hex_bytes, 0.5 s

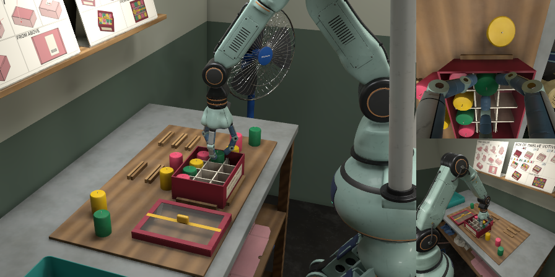R 29 686 1328, 1 100 0, 64 -1 -77, 36, tips 0 -24 146, 23 14 146, -24 14 146. Base. Camera 776, 0 44 90, 100 0 0

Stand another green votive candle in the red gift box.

80A805812800800800D748007758388C186A85D750862853800800800
